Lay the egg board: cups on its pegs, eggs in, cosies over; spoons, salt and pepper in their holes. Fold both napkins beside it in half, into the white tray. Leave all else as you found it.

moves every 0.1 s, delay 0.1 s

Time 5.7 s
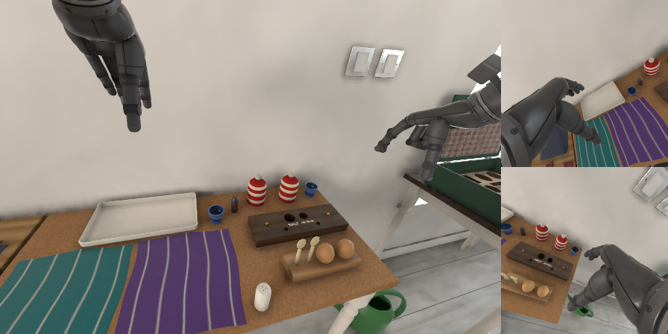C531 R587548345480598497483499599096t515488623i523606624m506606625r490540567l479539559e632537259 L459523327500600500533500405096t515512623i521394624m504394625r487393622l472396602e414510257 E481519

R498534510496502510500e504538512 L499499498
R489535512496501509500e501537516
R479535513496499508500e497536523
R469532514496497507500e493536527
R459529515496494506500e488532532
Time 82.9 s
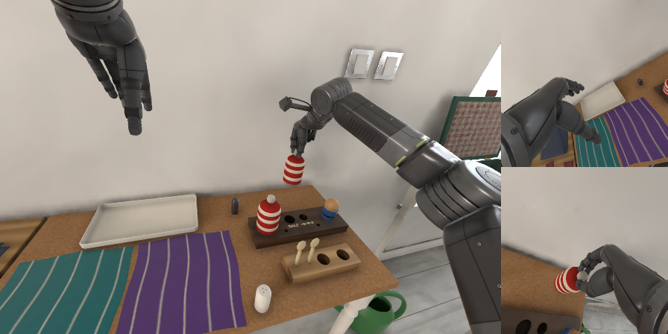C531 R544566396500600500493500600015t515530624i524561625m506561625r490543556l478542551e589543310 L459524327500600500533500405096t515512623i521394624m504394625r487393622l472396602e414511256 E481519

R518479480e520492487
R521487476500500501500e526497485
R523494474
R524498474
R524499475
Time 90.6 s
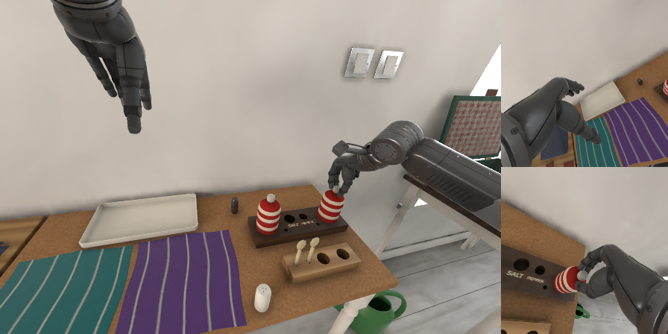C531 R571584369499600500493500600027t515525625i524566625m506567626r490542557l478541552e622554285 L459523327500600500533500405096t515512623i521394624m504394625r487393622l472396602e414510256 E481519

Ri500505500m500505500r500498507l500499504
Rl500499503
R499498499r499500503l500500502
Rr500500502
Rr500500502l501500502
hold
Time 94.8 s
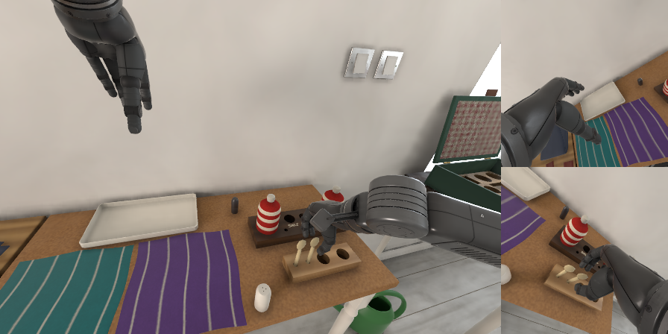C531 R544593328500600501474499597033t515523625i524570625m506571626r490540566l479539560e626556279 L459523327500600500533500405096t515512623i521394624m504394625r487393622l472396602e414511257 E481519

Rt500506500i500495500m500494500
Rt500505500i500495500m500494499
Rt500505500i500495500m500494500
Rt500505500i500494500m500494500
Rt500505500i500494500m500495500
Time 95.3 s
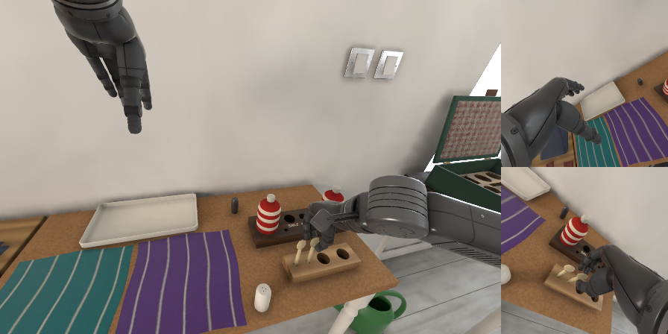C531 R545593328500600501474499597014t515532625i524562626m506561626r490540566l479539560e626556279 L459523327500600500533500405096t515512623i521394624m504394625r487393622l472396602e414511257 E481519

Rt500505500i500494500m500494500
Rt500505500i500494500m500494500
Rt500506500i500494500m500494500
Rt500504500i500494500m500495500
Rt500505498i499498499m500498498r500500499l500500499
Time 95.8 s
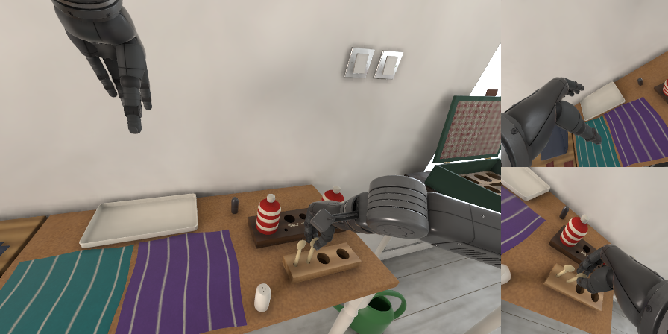C531 R545593328500600501474499597003t515536626i525554627m506554627r490540566l479539560e626556279 L459523327500600500533500405096t515512623i521394624m504394625r487393622l472396602e414510257 E481519

Rt501510496i498497498m500496497r500500497l500500498
Rt502514494i498496497m500495496l501500497
Rt501513495r500500497
Rt501512496i499493497m499494497r500500497l501500497
Rr500500497
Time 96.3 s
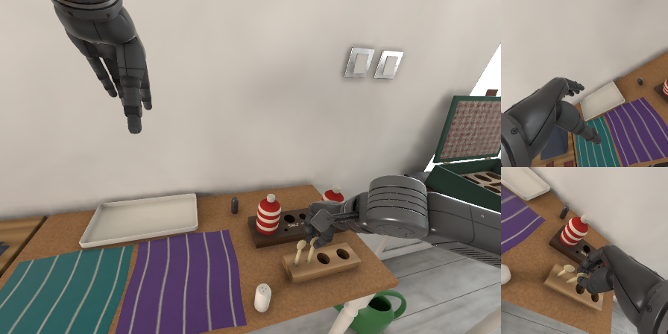C531 R545593328500600501474499597001t515538624i524555625m507554625r490540563l480539556e626556279 L459523327500600500533500405096t515512623i521394624m504394625r487393622l472396602e414511257 E481519

Rr500500497l500500498
Ri498494498r500500497l500500498
R499498499
R499495499r500501497l500501498
R499491499
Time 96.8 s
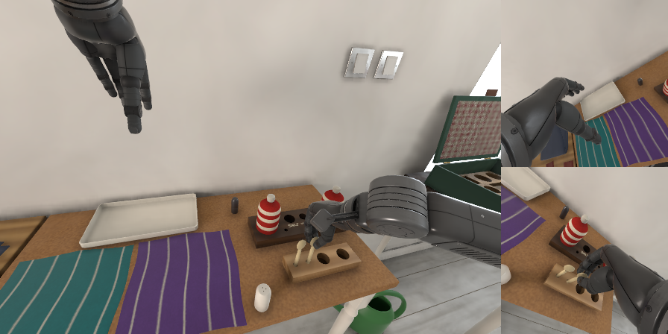C531 R544592328500600501474499597001t515538624i524555625m506554625r491540559l479539553e626556279 L459523327500600500533500405096t515512623i521394624m504394625r487393622l472396602e414511257 E481519

R500487499e500494501
R500483499r499501499l500501499
R500478499
R500475499
R501473502r500501499l500501499
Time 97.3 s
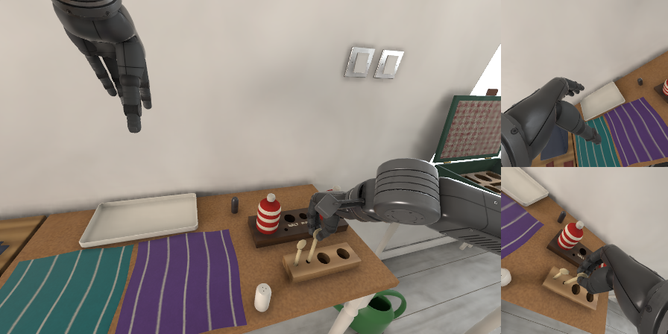C531 R545583328500600501474499597001t515538624i524555625m506554625r490542557l479541552e625553280 L459523327500600500533500405096t515512623i521394624m504394625r487393622l472396602e414510257 E481519

R503475505500499500500
R503483506500495500500
R503492506500492500500
R503497505500490500500
R503498505500490500500
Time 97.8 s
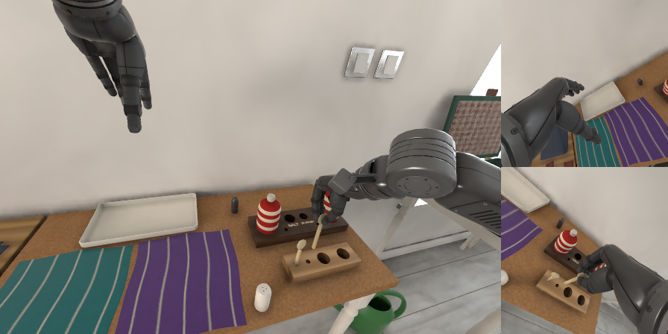C531 R546577331499600500465500594001t515538624i524555625m506554625r490542556l478541551e625552280 L459523327500600500533500405096t515512623i521394624m504394625r487393622l472396602e414510257 E481519

R503498507500490500500
R504498509500490500500
R504499509501490500500
R505499509501489500500
R505499509500489500500
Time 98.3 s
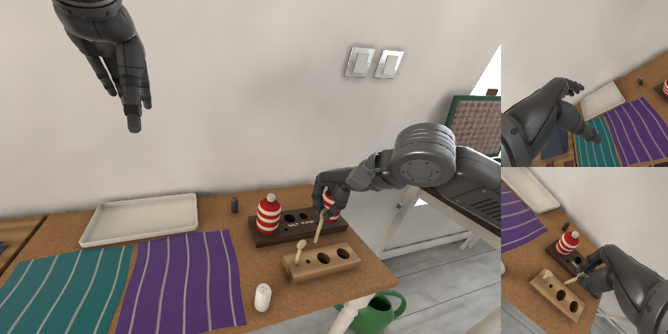C531 R548577336499600501449499586001t515538624i524555625m506554625r490542556l478541551e626553278 L459523327500600500533500405096t515512623i521394624m504394625r487393622l472396602e414510257 E481519

R505499510500490500500
R504499510500490500500
R505499510500490500500
R505499509501490500500
R505499509501490500500
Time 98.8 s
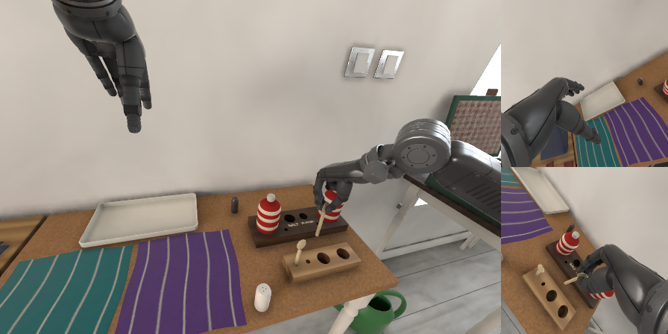C531 R551577341499600500434499575001t515538624i524555625m506554625r490542556l478541551e626554278 L459523327500600500533500405096t515512623i521394624m504394625r487393622l472396602e414510257 E481519

R505499509500490500500
R504498510500490500500
R504499510500489500500
R504499509500489500500
R505499509500490500500
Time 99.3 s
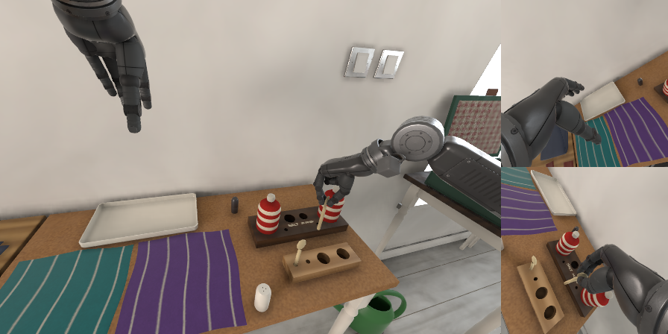C531 R554577347499600500421500562001t515538624i524555625m506554625r490542556l478541551e625554281 L459523327500600500533500405096t515512623i521394624m504394625r487393622l472396602e414510256 E481519

R505498509501490500500
R504499509501490500500
R504499509500490500500
R505499510500490500500e493496510
R505498510500490500500e494496508
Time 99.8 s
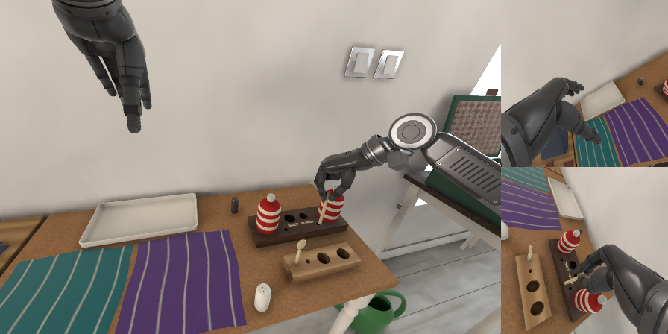C531 R556577352499600500412499547001t515538624i524555625m506554625r490542556l478541551e622554284 L459523327500600500533500405096t515512623i521394624m504394625r487393622l472396602e414510256 E481519

R504498509500490500500
R504499509500490500500
R504499509500490500500
R504499508500490500500
R503499506500492500500
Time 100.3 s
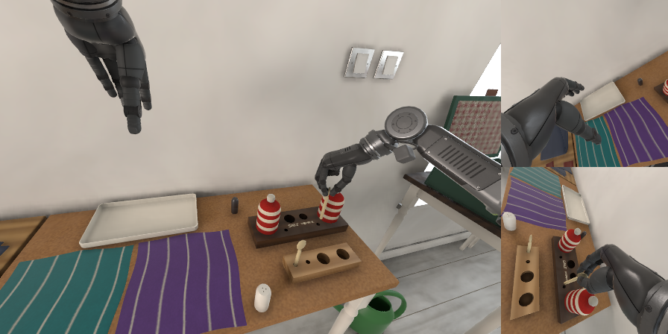C531 R559578357499600499405499530001t515538624i524555625m506554625r490542556l478541551e619553289 L459524327500600500533500405096t515512623i521394624m504394625r487393622l472396602e414510256 E481519

R503498505501494499500
R502498504501495499500
R501498503
R501499501500498500500
hold
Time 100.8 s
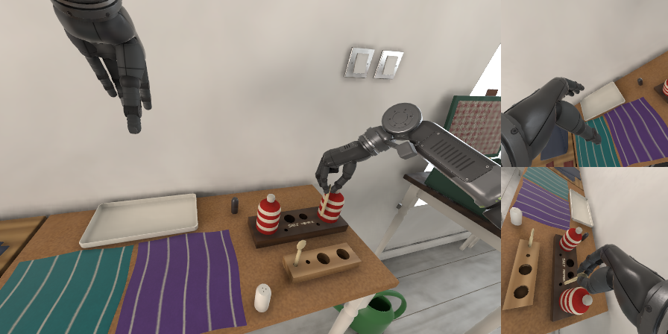C531 R560577360499600500403499523001t515538624i524555625m506554625r490542556l478541551e617553291 L459523327500600500533500405096t515512623i521394624m504394625r487393622l472396602e414510256 E481519

hold
hold
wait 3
R499502498
R498505498
R498509498
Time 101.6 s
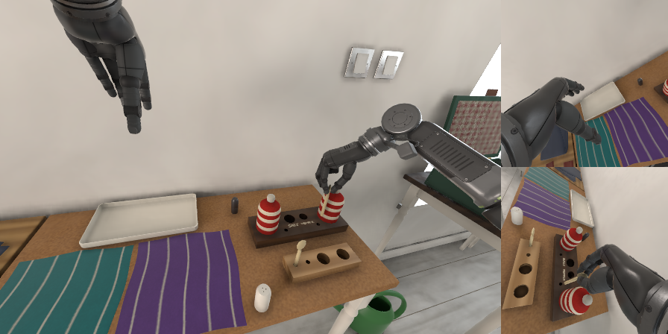C531 R560579360499600500403499523001t515538624i524555625m506554625r490542556l478541551e617553291 L459523327500600500533500405096t515512623i521394624m504394625r487393622l472396602e414510256 E481519

R498511498
R498510499
R498507499
hold
R499501498
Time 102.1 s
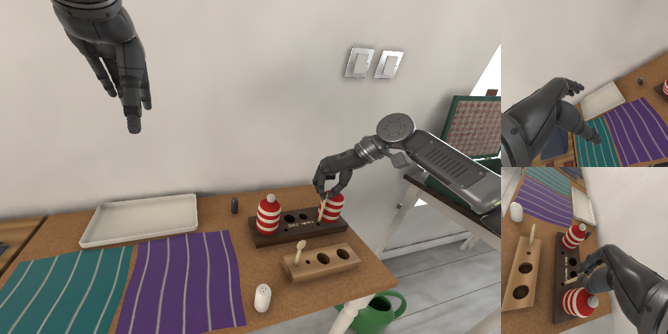C531 R559583359499600500403499523001t515538624i524555625m506554625r490542556l478541551e617555291 L459523327500600500533500405096t515512623i521394624m504394625r487393622l472396602e414510256 E481519

Rt500512497m500494498
hold
R500498499
hold
hold
hold
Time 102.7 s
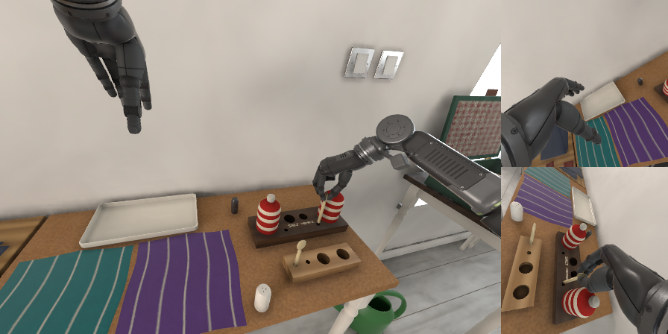C531 R559584359499600500403499523001t514538625i524555626m506554626r490542556l478541551e617555291 L459523327500600500533500405096t515512623i521394624m504394625r487393622l472396602e414510256 E481519

R500499499
R500500499
R500502500
R500502500
R500502499
R500501499
hold
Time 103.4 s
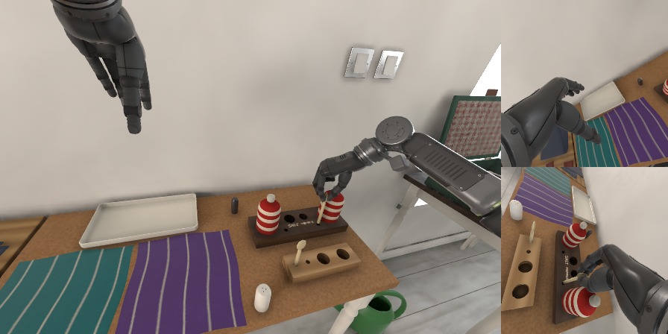C531 R560585360499600500403499523001t514538625i524555626m506554626r490542556l478541551e617555290 L459523327500600500533500405096t515512623i521394624m504394625r487393622l472396602e414510256 E481519

R500499499
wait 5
R500499499
R501500500
hold
R500501499
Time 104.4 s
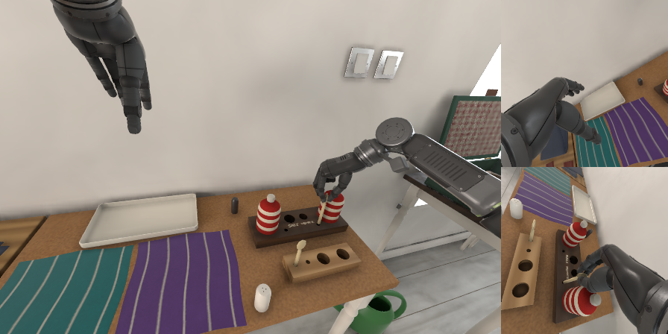C531 R560586360499600500403499523001t514538625i524555626m506554626r490542556l478541551e617555290 L459523327500600500533500405096t515512623i521394624m504394625r487393622l472396602e414510256 E481519

R499502499
R499503499t502512496i499494498
R499504499
R499504498
R499504498
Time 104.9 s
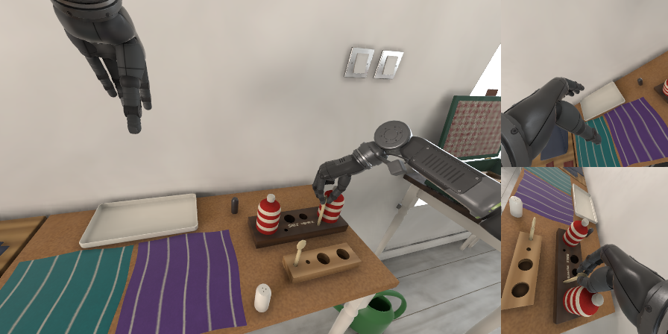C531 R560588360499600500403499523001t515538625i524555626m506554626r490542556l478541551e618556290 L459523327500600500533500405096t515512623i521394624m504394625r487393622l472396602e414510256 E481519

R499503498
R499504499
R500504499
R500504499m499493496
R500504499
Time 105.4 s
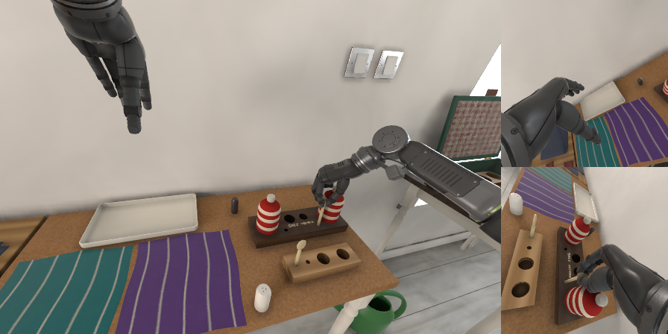C531 R560591360499600500403499523001t515538625i524555626m506554626r490542556l478541551e618557290 L459523327500600500533500405096t515512623i521394624m504394625r487393622l472396602e414510256 E481519

R499504499
R499504499
R499503498
R500498499
R500498499
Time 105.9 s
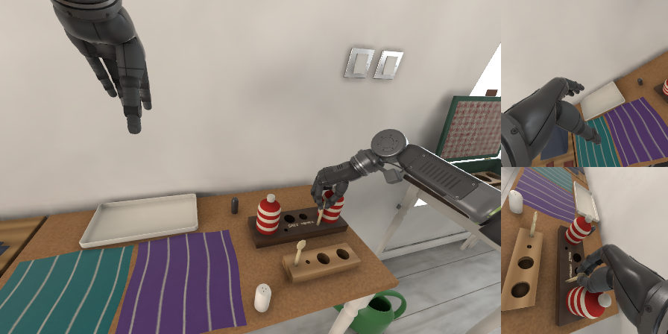C531 R560592360499600500403499523001t515538625i524555626m506554625r490542556l478541551e618557290 L459523327500600500533500405096t515512623i521394624m504394625r487393622l472396602e414511257 E481519

hold
hold
hold
hold
Rt500508497i499496498m500496498
Rt500502499i500499499m500499499
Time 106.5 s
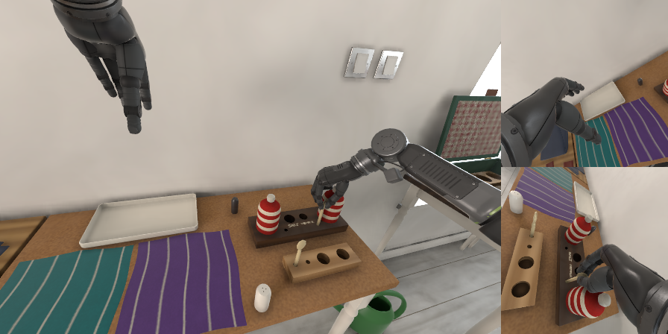C531 R560592360499600500403499523001t515538625i524555626m506554625r490542556l478541551e618557290 L459523327500600500533500405096t515512623i521394624m504394625r487393622l472396602e414510256 E481519

Rt500499500i500501500m500501500
Rt500499500i500502500m500501500
Rt500498500i500502500m500502500
Rt500498500i500503500m500502500
Rt500494500i500506500m500506500r500499502l500499501
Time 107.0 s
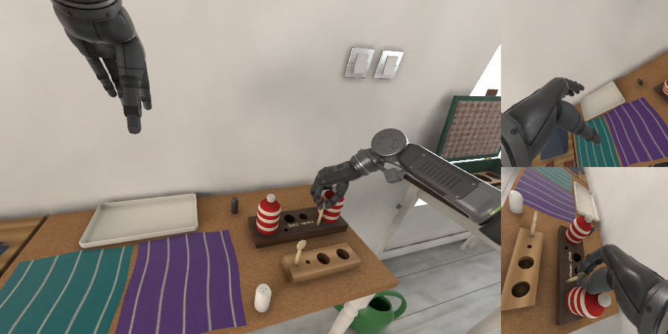C531 R560592360499600500403499523006t515536625i524558625m506557626r490542556l478541551e618557290 L459523327500600500533500405096t515512623i521394624m504394625r487393622l472396602e414510256 E481519

Rt500493500i500508500m500508500r500499504l500499503
Ri499506500l501498504
Rr500499506l501499505
Rr500499505l500499503
Rr500499505l500500502
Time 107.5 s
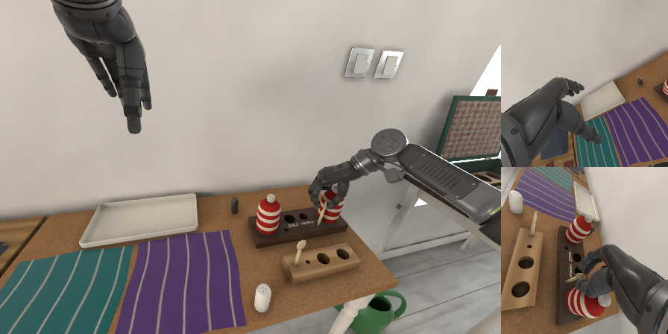C531 R560592360499600500403499523021t515529625i523565625m506565626r490540563l479539556e618557290 L459523327500600500533500405096t515512623i521394624m504394625r487393622l472396602e414510256 E481519

Rr500500502l500500502
Rr500500502
Rl500500502
hold
Rl501500501
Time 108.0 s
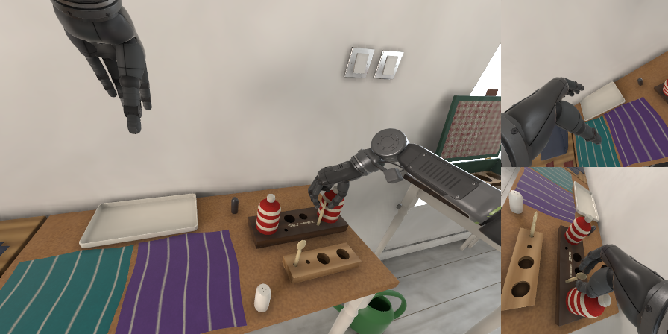C531 R560592360499600500403499523021t515529625i523565625m506565626r490540566l478539559e618557290 L459523327500600500533500405096t515512623i521394624m504394625r487393622l472396602e414510256 E481519

hold
hold
R499494499
R499489499
R499483499
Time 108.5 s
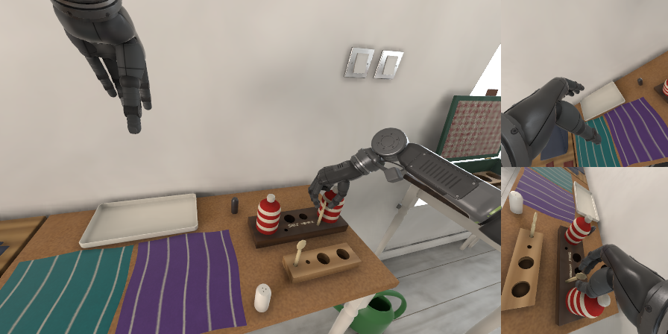C531 R560590360499600500403499523021t515529625i523565625m506565626r490540566l479539559e618557290 L459523327500600500533500405096t515512623i521394624m504394625r487393622l472396602e414510256 E481519

R499479498
R498474496500502500500
R497471493500503500500
R494476490500506500500
R492486487500509500500
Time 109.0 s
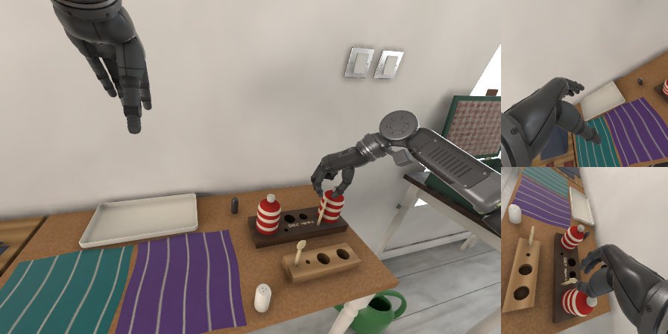C531 R559579358499600500404499527021t515529625i523565625m506565626r490540566l479539559e618554290 L459523327500600500533500405096t515512623i521394624m504394625r487393622l472396602e414510256 E481519

R491493487500511500500
R491496487500512500500
R491498486500513500500
R490499485500513500500
R489499484500513500500
